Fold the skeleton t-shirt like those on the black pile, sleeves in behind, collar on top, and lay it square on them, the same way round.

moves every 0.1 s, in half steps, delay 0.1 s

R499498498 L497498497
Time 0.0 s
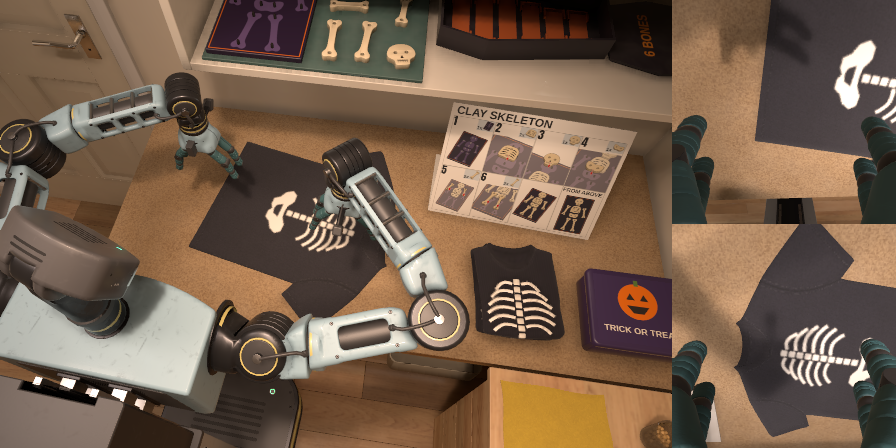C562 R503732374500600500402500520112t519434631i519566631m481566631r481434631e537689307 L425735416500600500598500480112t519566631i519434631m481434631r481566631e353691392

R507498496500504500500
R524496494500512500500
R542496491500520500500 L498500499
R557494489500526500500
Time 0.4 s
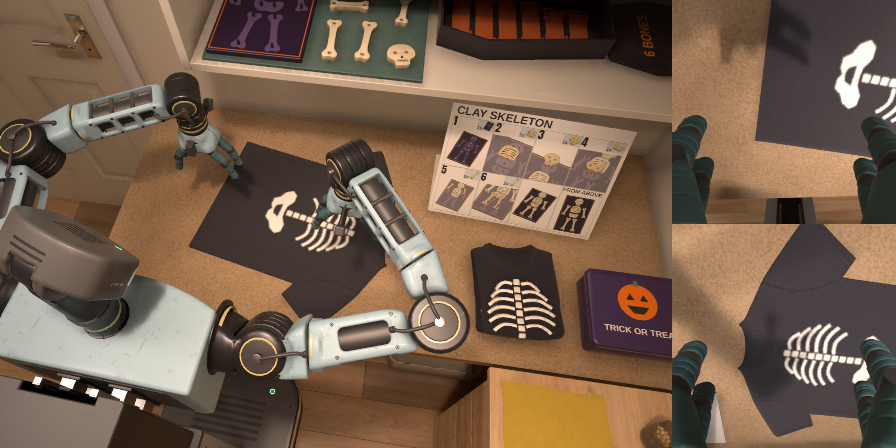C562 R506731374500600500403500524112t519434631i519566631m481566631r481434631e537690306 L425735416500600500598500480112t519566631i519434631m481434631r481566631e353691392

R568494488501530498500
R577492486501534498500
R585492485501538498500
R592490484501542498500
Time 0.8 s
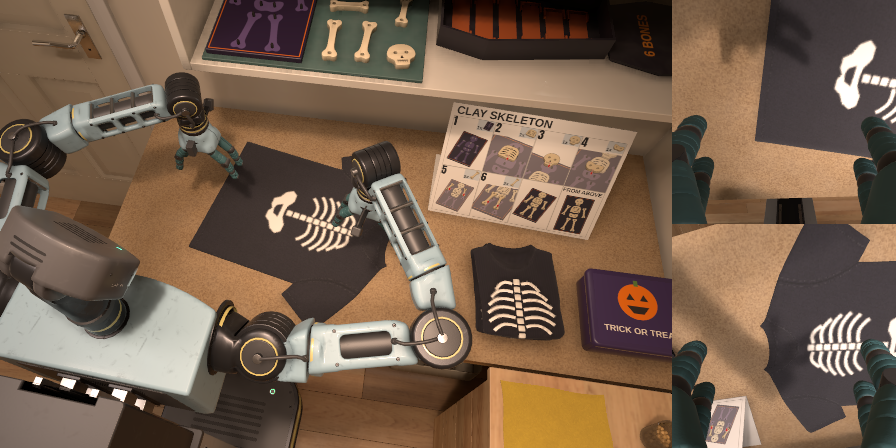C562 R517731372500600500408499540112t519434631i519566631m481566631r481434631e538693301 L425736416500600500598500480112t519566631i519434631m481434631r481566631e353691392

R596490483500544500500
R600490483499546498500
R605492482499546498500
R607490482499546498500
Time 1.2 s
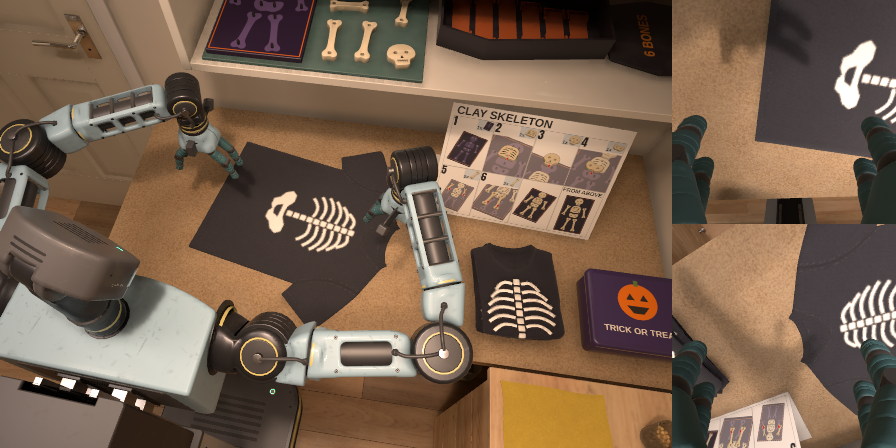C562 R533729370499600500421499561112t519434631i519566631m481566631r481434631e538696296 L425736416500600500598500480112t519566631i519434631m481434631r481566631e353691392

R605490482501546498500
R602490483501546498500
R599490482501544498500
R592490484501542498500
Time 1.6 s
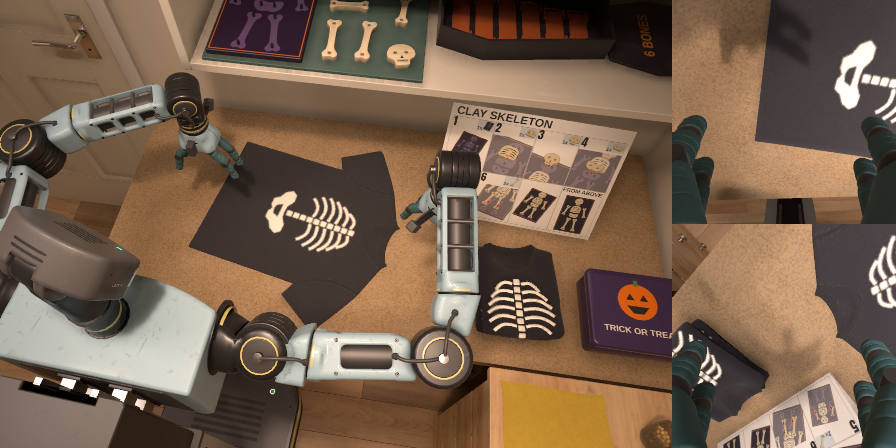C562 R551728367499600500439499579112t519434631i519566631m481566631r481434631e538697295 L425736416500600500598500480112t519566631i519434631m481434631r481566631e353691392

R585492485499538498500
R579492487499536498500
R570492488499532498500
R561492490501528496500
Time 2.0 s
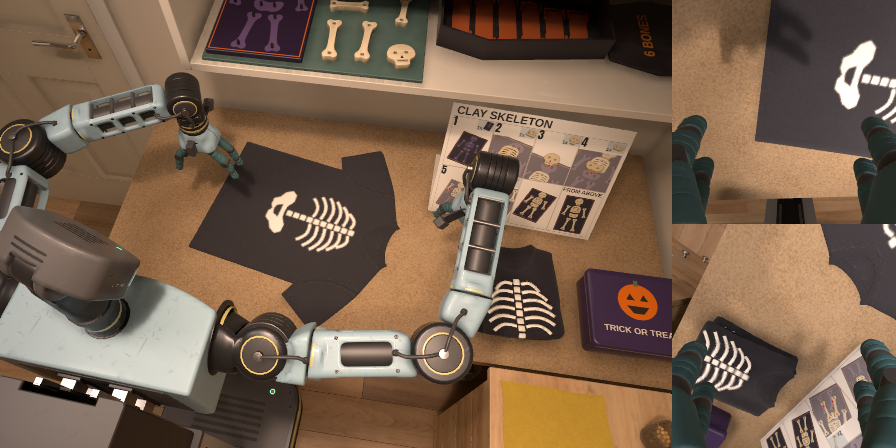C562 R565727364499600499458500591112t519434631i519566631m481566631r481434631e538696296 L425736416500600500598500480112t519566631i519434631m481434631r481566631e353691392

R544494492501520496500
R524496494
L497498497
hold
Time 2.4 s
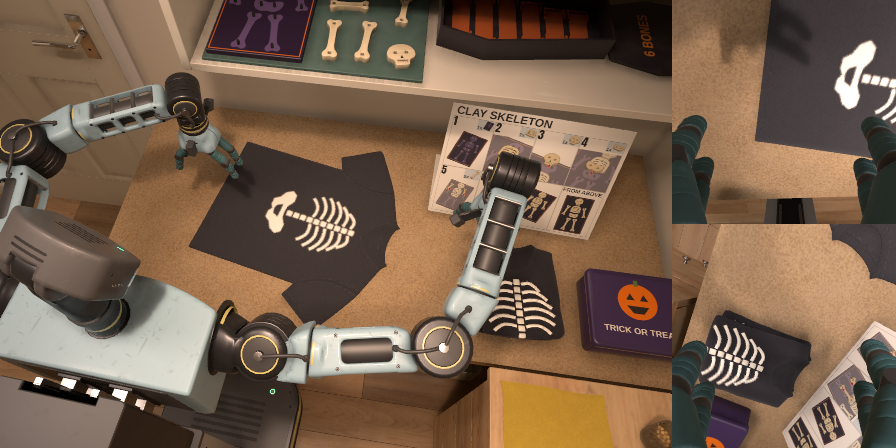C562 R572726363500600500468500595112t519434631i519566631m481566631r481434631e538695298 L425736416500600500598500480112t519566631i519434631m481434631r481566631e353691392

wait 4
R497496497
hold
hold
hold
R488504499500492500500t500507500i500493500m500493500r500507500 L497506497500494500500t500493500i500507500m500507500r500493500
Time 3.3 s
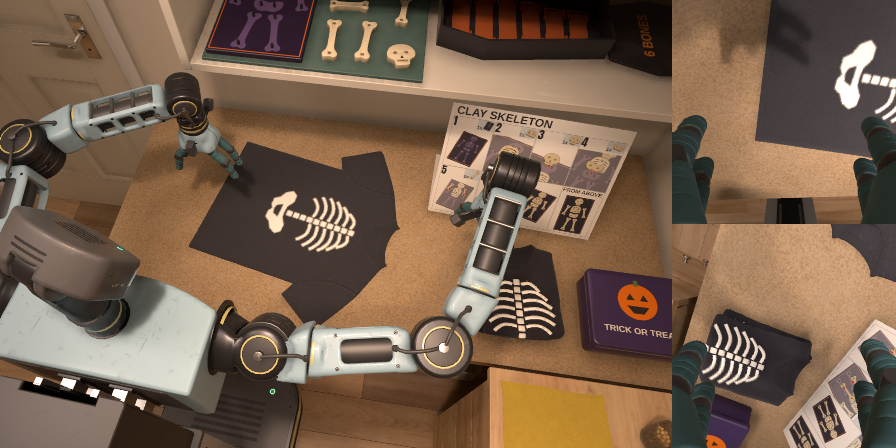C562 R572726363500600500468500595112t519434631i519566631m481566631r481434631e538695298 L425735416500600500598500480112t519566631i519434631m481434631r481566631e353691392

R481512501500482500500t500512500i500488500m500488500r500512500 L495512495500490500500t500488500i500512500m500512500r500488500
R475518501500474500500t500511500i500489500m500489500r500511500 L495516495500486500500t500488500i500512500m500512500r500488500
R473522501500470500500t500511499i500489499m500489499r500511499 L493518494500484500500t500489500i500511500m500511500r500489500
R471524500500468500500t500511500i500489500m500489500r500511500 L493520494500482500500t500489500i500511500m500511500r500489500
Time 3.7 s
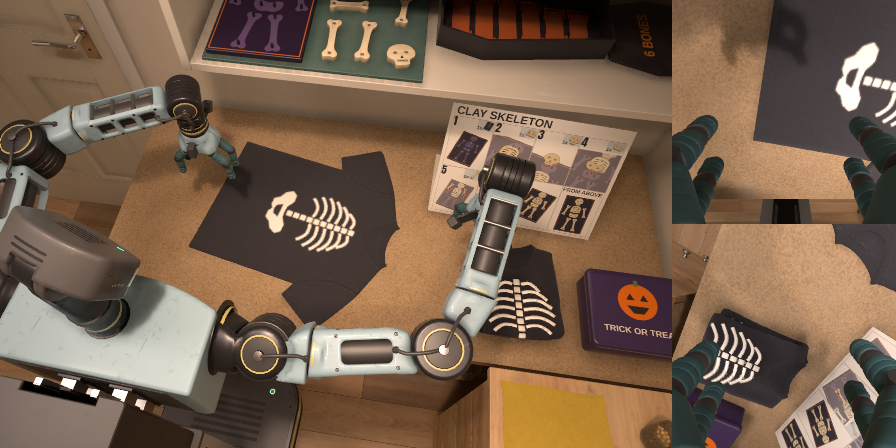C562 R571728363500600500461500592095t519445631i519556632m481556632r481444632e538695297 L425737416500600500599500484095t519555631i519444631m481444631r481556631e353691392

R471524500500466500500t500511500i500489500m500489500r500511500 L493520494501480498500t500489500i500511500m500511500r500489500
R470524502499466502500t500512500i500488500m500488500r500512500 L493522494501480498500t500489500i500511500m500511500r500489500
R468526501499464502500t500512500i500489500m500489500r500511500 L493522494500478500500t500489500i500511500m500511500r500489500
R468526501500464500500t500505500i500490500m500490500r500510500 L493524494500478500500t500496500i500511500m500511500r500489500
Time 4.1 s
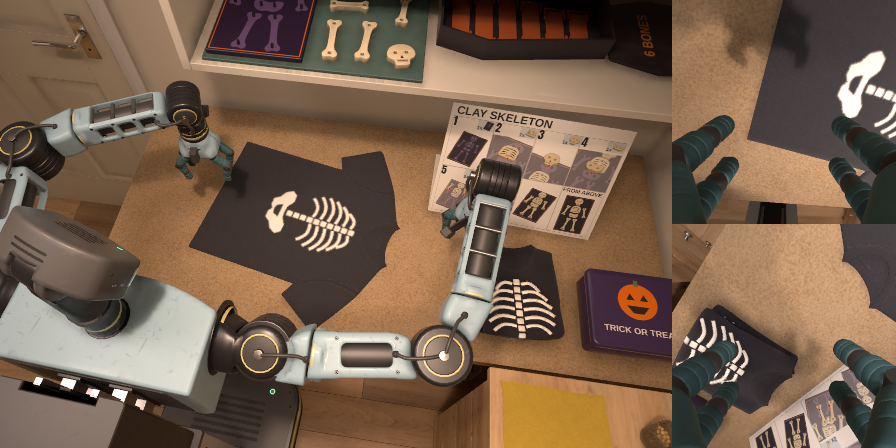C562 R566732364501600500445501583069t519458631i519543631m481543631r481457631e538697295 L425740415500600500600500495069t519542631i519456631m481456631r481544631e351693392

R468528501502462501500t500504500i500495500m500495500r500505500 L493524494500478500500t500495500i500504500m500504500r500496500
R466528501502462501500t500501500i500500499m500500499r500501500 L494524492500478500500i500504500m500504500r500496500
R466528501500460500500t500507499i500492499m500492499r500508499 L492524492500478500500t500493499i500509499m500509499r500491499
R464530502500460500500t500501500i500499500m500499500r500501500 L492526492500476500500t500499500i500501500m500501500r500499500
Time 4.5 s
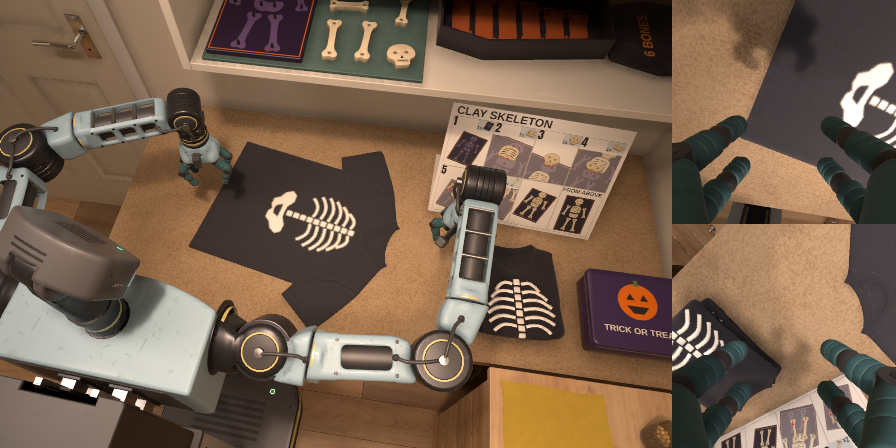C562 R561737364500600500428500570054t519465631i519535631m481535631r481465631e538698293 L424744414500600500600500508054t519535631i519464632m481464632r481536631e350695392

R464530502500458500500t500506499i500490499m500490499r500510498 L491526493500476500500i500500499m500500499r500499500
R462532502499458502500t500498500i500501500m500501500r500499500 L493526494500476500500i500498500m500498500r500502500
R462532502499456502500 L494526492500476500500
R462532502499456502500 L492528492500474500500
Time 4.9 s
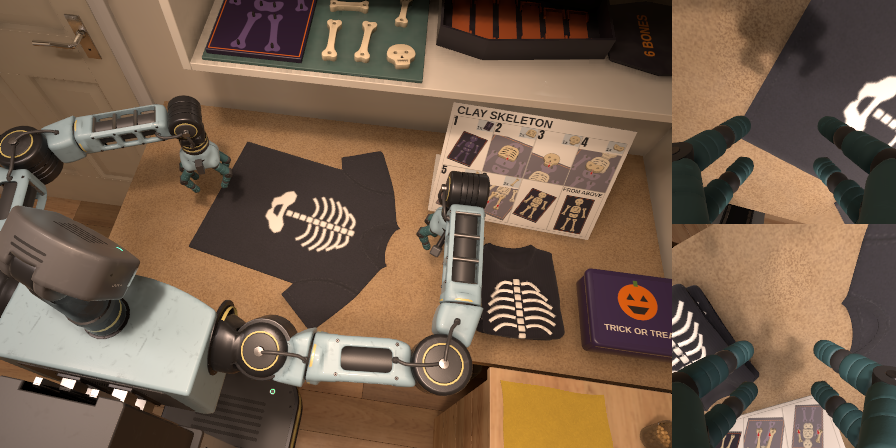C562 R556742365500600500414501551043t519470631i519529631m481529631r481471630e538699292 L423749413500600500598500521050t519533631i519467631m481467631r481532631e349696392

R462532502500456500500 L492528492500474500500
R462532502500456500500 L492528492500474500500
R462534502500454500500 L492528492500474500500
R462534502502454501500 L492530492502474501500
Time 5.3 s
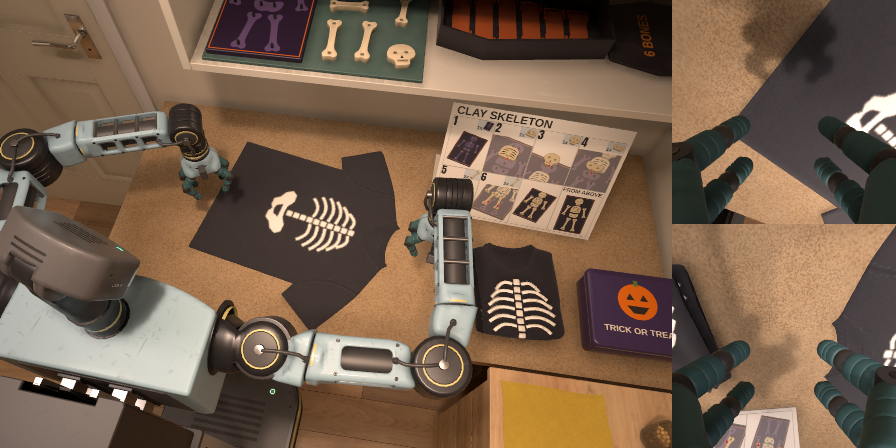C562 R550748366500600499404500528050t519467631i519533631m481533631r481467631e538700291 L422754412500600500594500535050t519533631i519467631m481467631r481533631e348699392

R462534502502454501500 L491530493502474499500
R462534502502454501500 L494530492501474498500
R460534503500454500500 L492528492500474500500
R460534503500454500500 L492528492500474500500
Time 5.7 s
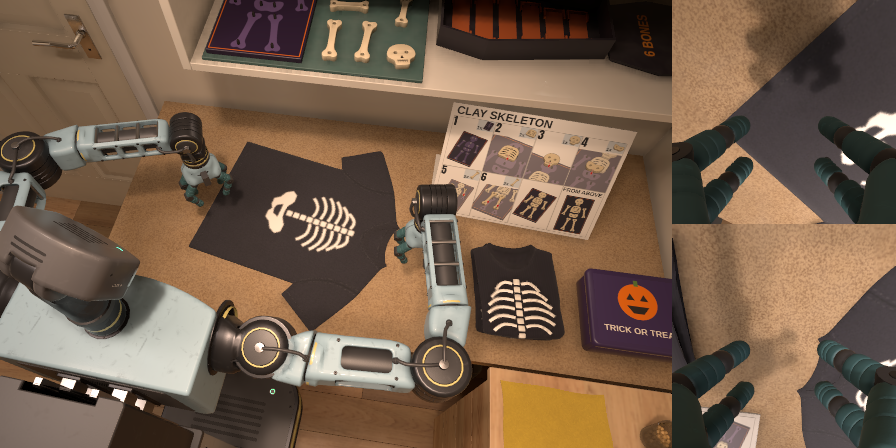C562 R544754367500600500400500502050t519467631i519533631m481533631r481467631e538701290 L421759411500600500587500548050t519533631i519467631m481467631r481533631e347701392

R462534504500454500500 L492528492500474500500
R462534502499456502500 L494530492500474500500
R462532502499456502500 L494528492500474500500
R462532502500456500500 L493528494500474500500
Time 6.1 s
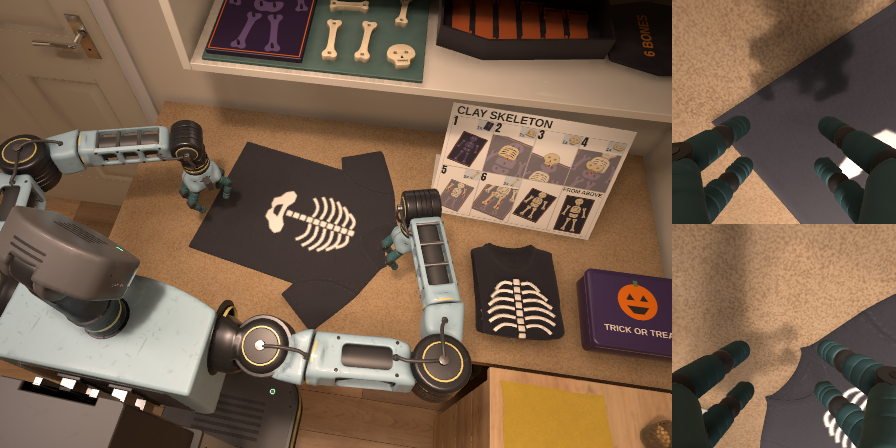C562 R538760368500600500404500473050t519467631i519533631m481533631r481467631e538701291 L420764410500600500578500562050t519533631i519467631m481467631r481533631e346703392

R462532502500456500500 L491528493500474500500
R462532502500456500500 L492528492500476500500
R464532502502458501500 L492526492500476500500
R464530502502458501500 L493526494501476498500
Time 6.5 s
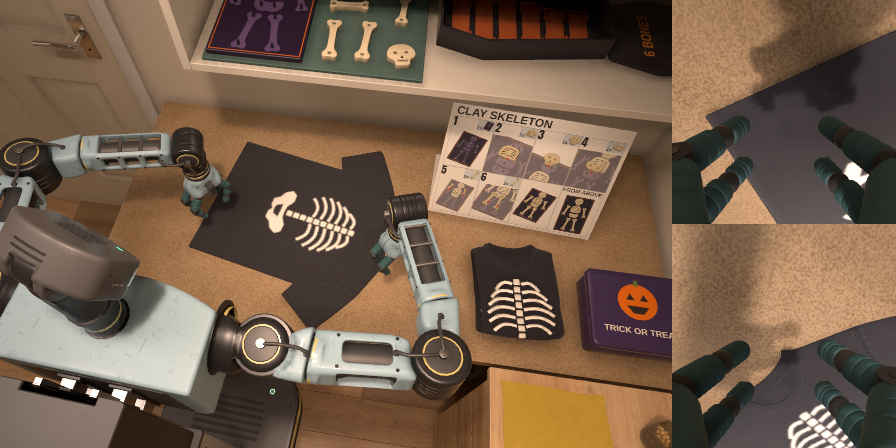C562 R533765368500600499412500453050t519467631i519533631m481533631r481467631e538701293 L420768409499600500570500572050t519533631i519467631m481467631r481533631e346705392

R464530502502458501500 L493526494501476498500
R464530502500460500500 L494526492500476500500
R466530501500460500500 L494524492500478500500
R468528501500462500500 L493524494500478500500
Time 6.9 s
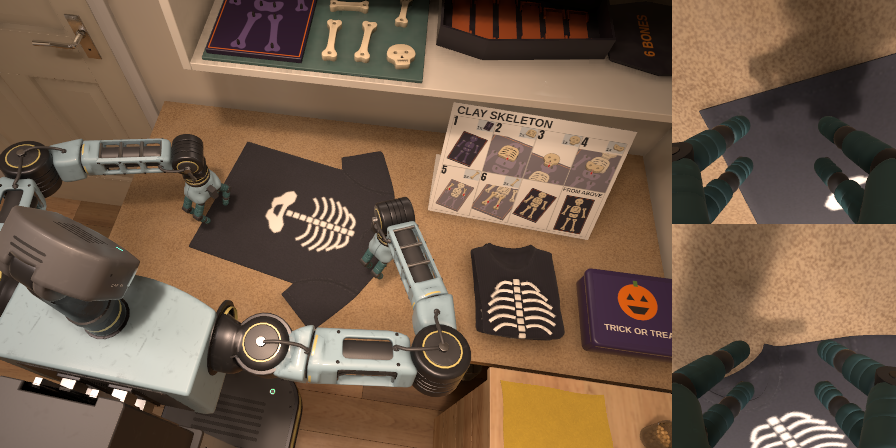C562 R527771369500600500425500434050t519467631i519533631m481533631r481467631e538701294 L419773409500600500559500581050t519533631i519467631m481467631r481533631e345707391

R468526501500462500500 L493524494500480500500
R468526501500464500500 L494522492500480500500
R470526502500466500500 L494522492500480500500
R472524503500468500500e502496521 L493520494500480500500
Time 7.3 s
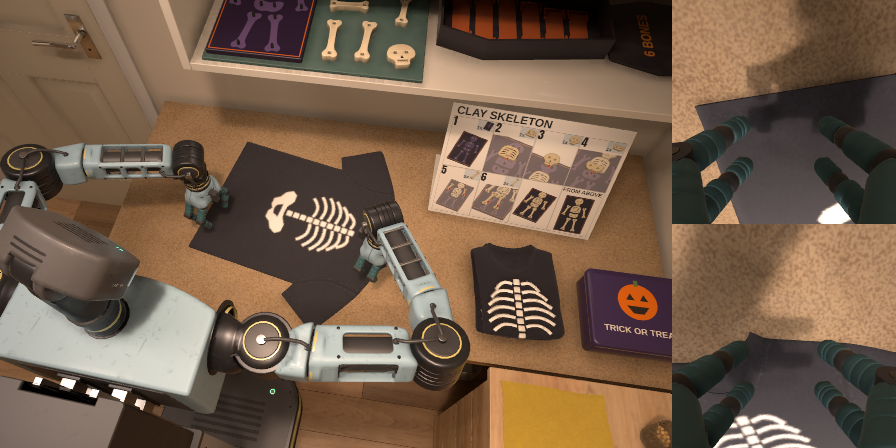C562 R522775369500600499441500419050t519467631i519533631m481533631r481467631e538701297 L418777408500600500549500587050t519533631i519467631m481467631r481533631e344709391

R473524501500468500500e500494521 L493520494500482500500
R473522501500470500500 L493520494500482500500
R475520501502472501500 L495518495502484501500
R482514499502480501500 L497512497502488499500
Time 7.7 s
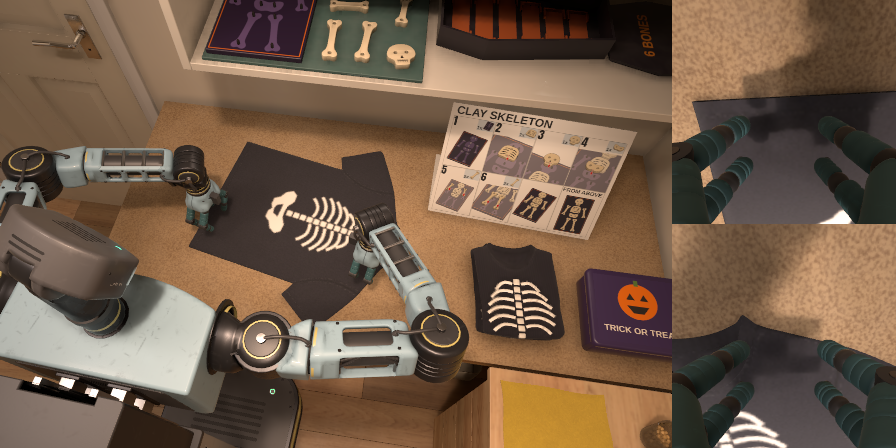C562 R518780370500600499457500410050t519467631i519533631m481533631r481467631e538701300 L417780407499600500539501592050t519533631i519467631m481467631r481533631e344710391

hold
hold
L497500497
R498498499
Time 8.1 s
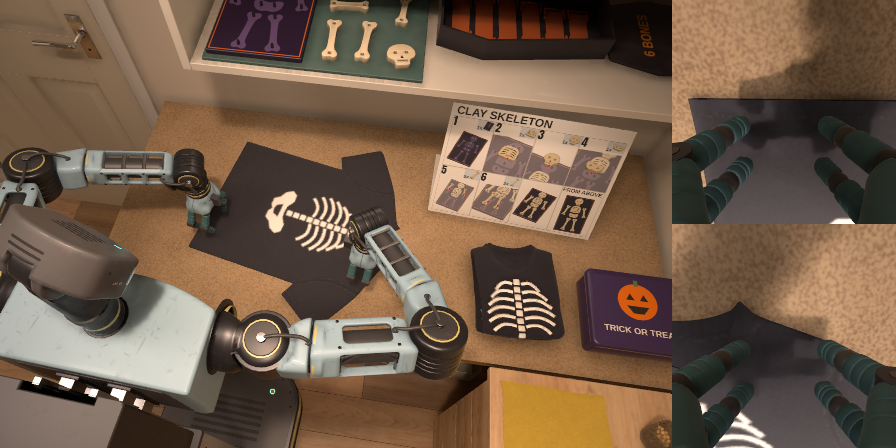C562 R516782370500600500465500406050t519467631i519533631m481533631r481467631e538701301 L417782407500600501534499594050t519533631i519467631m481467631r481533631e344711390

hold
R496502501 L498502499
R494506500 L498506499
R491512502 L498512499498500499500
R489518503 L497518497
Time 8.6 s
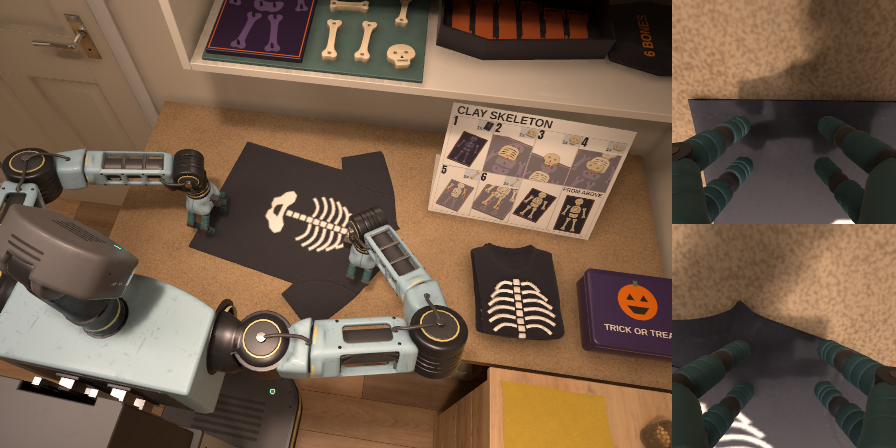C562 R516782370500600500465500406050t519467631i519533631m481533631r481467631e538701302 L417782407500600501534499594050t519533631i519467631m481467631r481533631e344711390

R486520504 L497520497
R487520503 L498520499
R489514501 L498514499500500500500
R494508500499500502500
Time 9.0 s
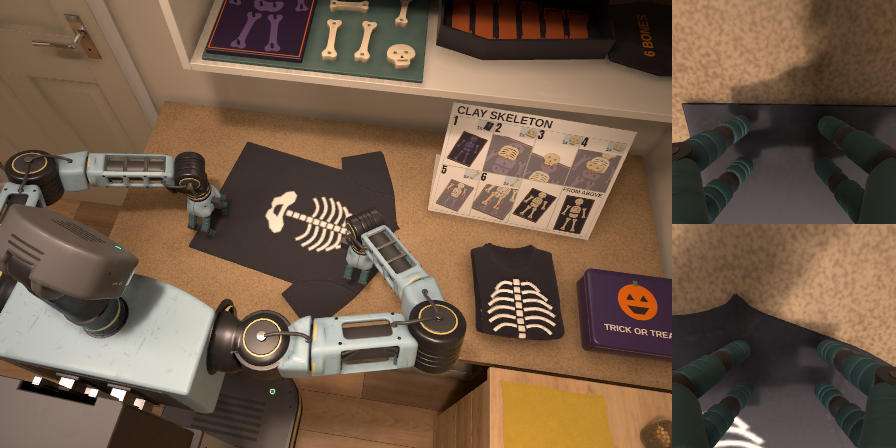C562 R514785371500600500465500406050t519467631i519533631m481533631r481467631e538702304 L417785407500600500534500594050t519533631i519467631m481467631r481533631e344713390

hold
hold
hold
hold
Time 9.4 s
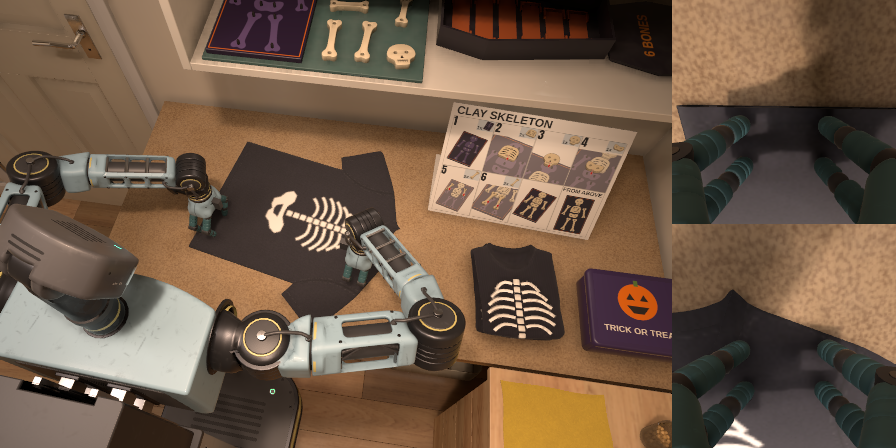C562 R513787371499600500465499406050t519467631i519533631m481533631r481467631e538702305 L417787407500600500534500594050t519533631i519467631m481467631r481533631e344713390

hold
hold
L497498497
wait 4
R496500499 L498502499
R496502499 L498504499
R496504499 L498506499
